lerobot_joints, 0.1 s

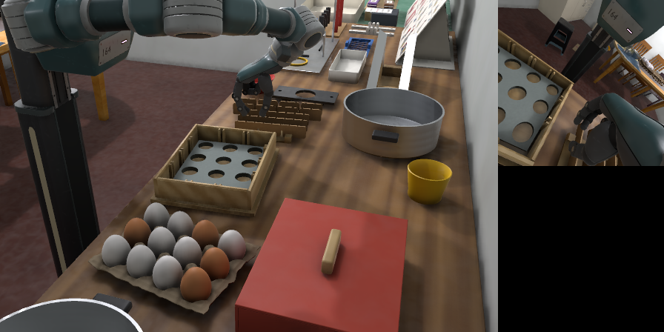R joints 101 7 -112 80 -42 89 61, 422 73 86, 0 0 -100, -100 -3 0, 26, tips 15 24 125, 24 66 126, 6 65 126, -10 40 66, -21 39 60. Torso joints 661. Base. Camera 747 -964 566, -27 82 -50, 95 31 0
{"j1.pos": 100.7, "j2.pos": 6.6, "j3.pos": -111.9, "j4.pos": 80.2, "j5.pos": -41.8, "j6.pos": 88.6, "j7.pos": 61.4, "grip.pos": 27, "thumb_x.pos": 15.0, "thumb_y.pos": 24.4, "thumb_z.pos": 124.7, "index_x.pos": 23.6, "index_y.pos": 65.6, "index_z.pos": 125.7, "middle_x.pos": 6.0, "middle_y.pos": 64.7, "middle_z.pos": 125.7, "ring_x.pos": -9.9, "ring_y.pos": 40.4, "ring_z.pos": 66.3, "little_x.pos": -21.0, "little_y.pos": 39.0, "little_z.pos": 59.8, "t1.pos": 660.6, "forward.pos": 0.0, "left.pos": 0.0, "turn_left.pos": 0.0}

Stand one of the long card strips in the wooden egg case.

{"j1.pos": 100.0, "j2.pos": 6.9, "j3.pos": -111.3, "j4.pos": 79.3, "j5.pos": -38.2, "j6.pos": 79.5, "j7.pos": 74.3, "grip.pos": 22, "thumb_x.pos": 15.0, "thumb_y.pos": 26.4, "thumb_z.pos": 124.7, "index_x.pos": 23.6, "index_y.pos": 64.6, "index_z.pos": 125.7, "middle_x.pos": 6.0, "middle_y.pos": 64.7, "middle_z.pos": 124.7, "ring_x.pos": -10.0, "ring_y.pos": 40.4, "ring_z.pos": 65.5, "little_x.pos": -21.0, "little_y.pos": 39.0, "little_z.pos": 58.8, "t1.pos": 660.6, "forward.pos": -0.1, "left.pos": -0.2, "turn_left.pos": 0.0}
